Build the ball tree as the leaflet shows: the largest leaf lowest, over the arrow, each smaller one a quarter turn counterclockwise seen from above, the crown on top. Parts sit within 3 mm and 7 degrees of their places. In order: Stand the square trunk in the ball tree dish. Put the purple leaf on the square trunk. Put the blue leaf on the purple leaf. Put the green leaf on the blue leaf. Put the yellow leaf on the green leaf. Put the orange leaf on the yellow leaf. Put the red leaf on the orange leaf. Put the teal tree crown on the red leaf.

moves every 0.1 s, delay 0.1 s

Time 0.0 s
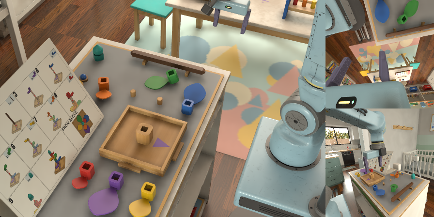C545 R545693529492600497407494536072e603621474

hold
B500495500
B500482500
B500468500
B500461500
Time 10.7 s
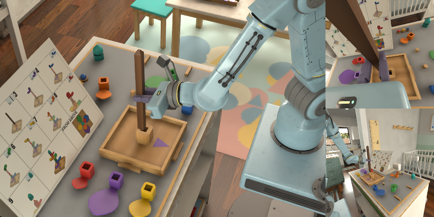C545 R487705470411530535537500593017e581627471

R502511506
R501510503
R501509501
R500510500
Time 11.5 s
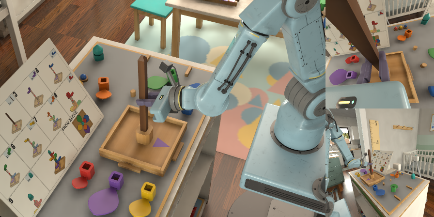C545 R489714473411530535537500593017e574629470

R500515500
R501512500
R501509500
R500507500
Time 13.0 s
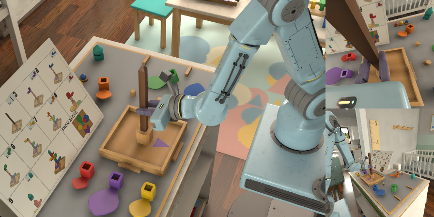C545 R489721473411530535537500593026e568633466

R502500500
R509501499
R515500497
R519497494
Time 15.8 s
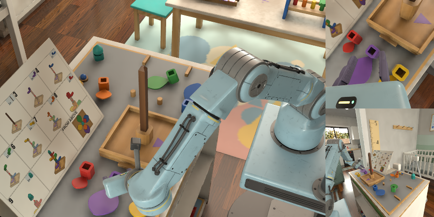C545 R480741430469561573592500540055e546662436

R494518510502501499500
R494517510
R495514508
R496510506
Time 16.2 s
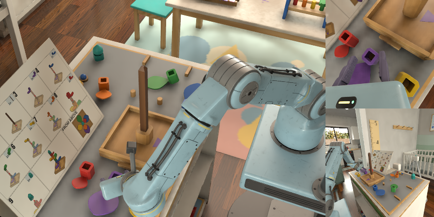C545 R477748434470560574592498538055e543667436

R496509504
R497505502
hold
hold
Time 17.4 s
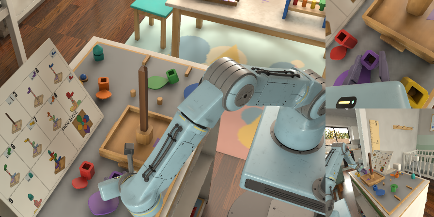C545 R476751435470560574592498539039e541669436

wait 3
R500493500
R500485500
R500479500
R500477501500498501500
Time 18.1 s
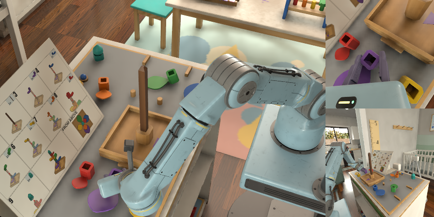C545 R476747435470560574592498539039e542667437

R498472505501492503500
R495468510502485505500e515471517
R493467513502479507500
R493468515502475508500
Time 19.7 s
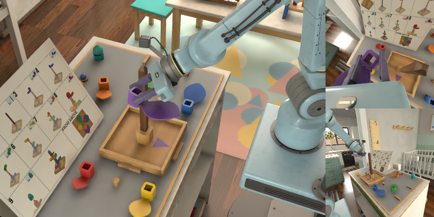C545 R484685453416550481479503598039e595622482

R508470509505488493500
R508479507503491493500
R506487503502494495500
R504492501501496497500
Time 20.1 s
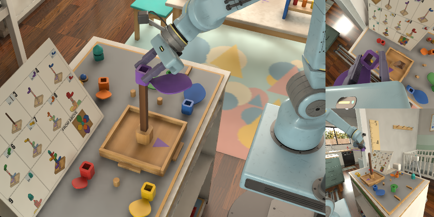C545 R488673456425560471464500593039e604621485

R502496500500497498500
hold
R500499500
hold
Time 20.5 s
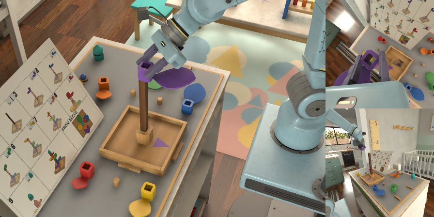C545 R489672456428562469461500592039e604621485

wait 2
R499500507
R498500514
R496501522
R495502527501500500500
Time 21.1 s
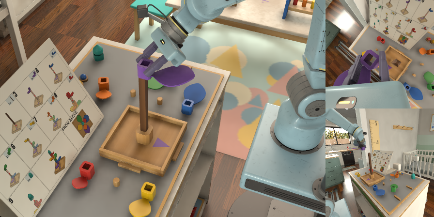C545 R489672459428561469461500592039e604621485

R495504528501500501500
R497506524
R498509517
R498510511
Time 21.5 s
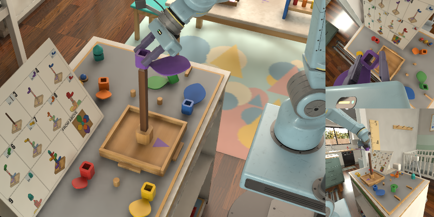C545 R487673471427561469460499592039e603621486

R499511505
R500510502
R500509500
R500510500
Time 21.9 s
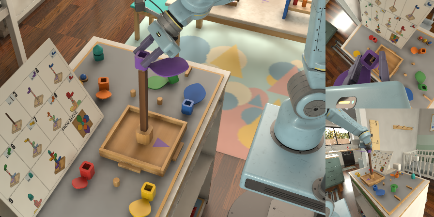C545 R487678474427561469461499592039e601621486

R500513499
R500517500
R500525500
R501532500
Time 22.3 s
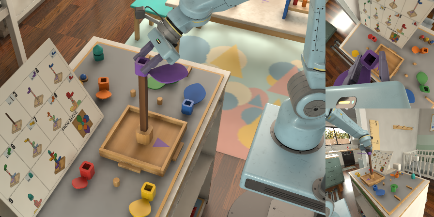C545 R486683474427561470461499592039e599622486

R501536500
R501538500
R500538500
R500538500
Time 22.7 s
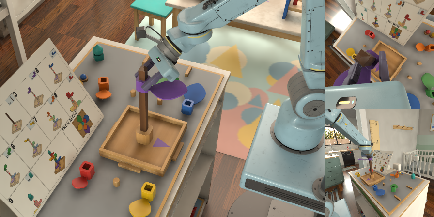C545 R487699474427561470461499592039e592623487

R500538500
R501538500e472508494
R501538500
R500538499
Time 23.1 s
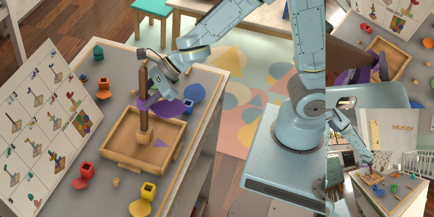C545 R487716474427561469461499592039e580626486

R500535500
R500530500
R500522500
R500516500
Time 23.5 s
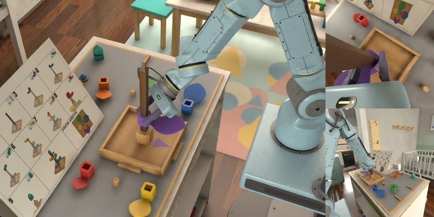C545 R487731473427561470461499592039e567631483

R501511500
R501508500
hold
hold
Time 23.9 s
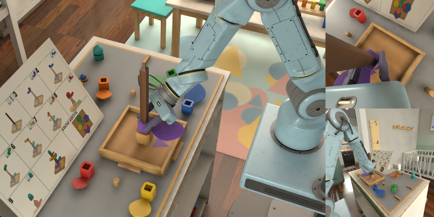C545 R487737474427561470461499592039e562634482

hold
R500501500500500500516
hold
hold
hold
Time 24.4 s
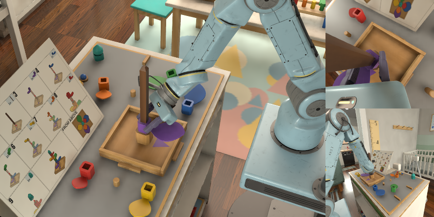C545 R487737474427561469461499592047e561634482

hold
hold
R503497502
R507493505
R511489508
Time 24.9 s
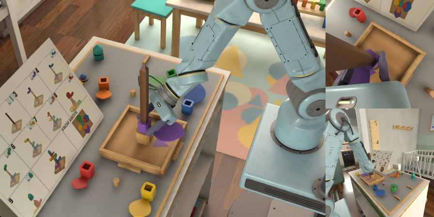C545 R487737474427561469461499592055e562634482

R514487508
R517486510500499500500
R519486514500497501500
R520490522500493502494
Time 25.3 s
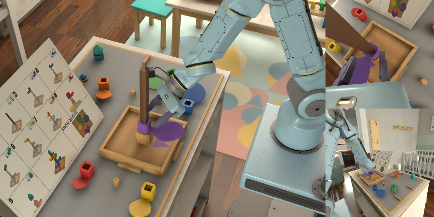C545 R493731477427561469460499592055e570629485

R521496530500487502500
R524504535499480501500
R527512536499475499500
R529517533500473498500
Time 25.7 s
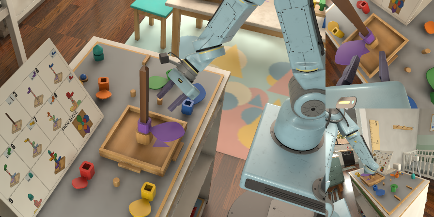C545 R503729490432559455443497582049e573628494

R530518532501473497500
R527516529501475497500
R522514524501479498500
R516510517500485499500
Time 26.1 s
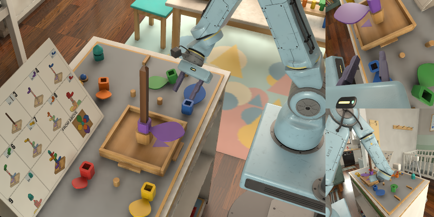C545 R516736503456561434416499555049e565634506

R511506511500490499500
R506503507500494500500
R503502504499496500500
hold
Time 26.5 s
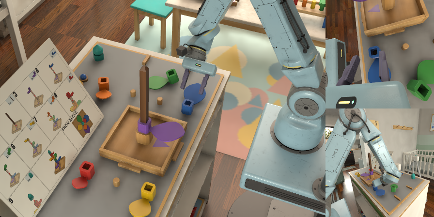C545 R521739509468562428408500540049e561637511

hold
hold
R499505497
R498511494499499501500
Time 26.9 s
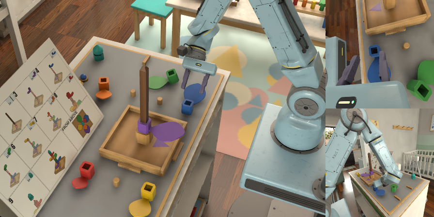C545 R521739509470561427408500538049e561638512

R496517491498497501500e482513502
R496520489498497501500
R497518489
R499514492
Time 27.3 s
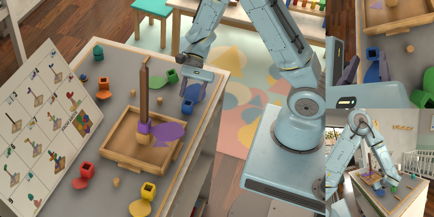C545 R520746506471559425406500535049e554643513

R500512493
R500509494
R501505496
hold
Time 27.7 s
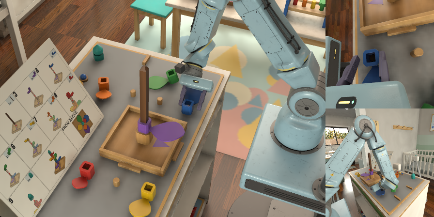C545 R519751502471559425406500535049e550646514

hold
R501500500500499500460
R501500500500499500460
R500500500500500499460
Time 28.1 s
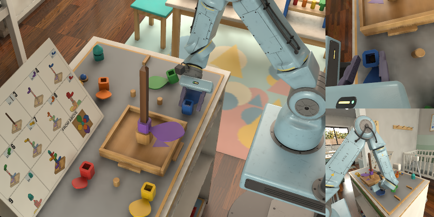C545 R519752502472559425406499535042e550646513

R500500500500500499464
hold
hold
hold
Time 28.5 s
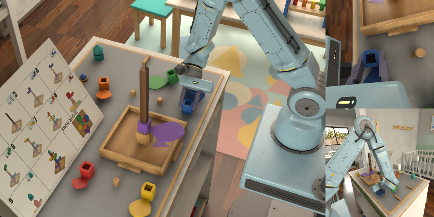C545 R519752502472559425406500535033e550646513

hold
R500492500
R500485500
R501480500
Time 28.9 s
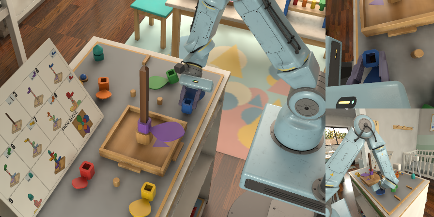C545 R519749502472559425406500535033e551645513

R500478500
R497472498499500500500
R494465496
R489458492499499501500
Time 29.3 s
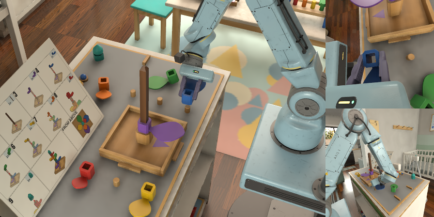C545 R519738501472559424406501535033e559639510

R484452488499498501500
R481451485
R480452484500499500500
R479451483
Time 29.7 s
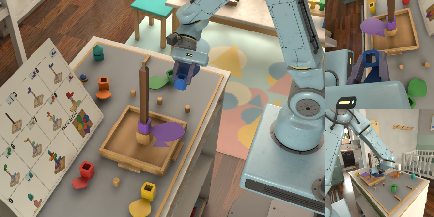C545 R512718496473559423406500533033e571631503

R480451482500500500500
R480452482501501500500
R481452483501501500500
R482452484501501500500
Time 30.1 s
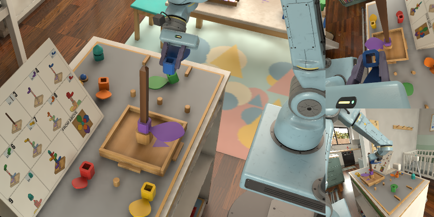C545 R503696488473560424406500533033e580626496

R482453485502502500500
R485461487
R488469490501502500500
R492479492
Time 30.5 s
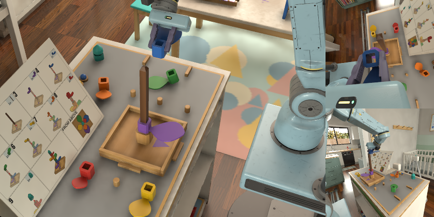C545 R496677482472562426407500536033e584625493

R496487495500501500500
R497493498
R498496499
hold
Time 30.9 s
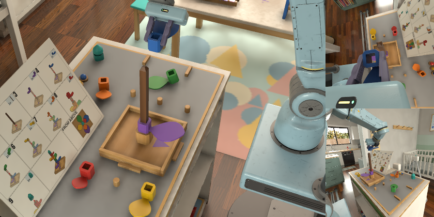C545 R494672480471562427407500537033e585625493

hold
hold
R497501495
R493501489
R488502482499500501500
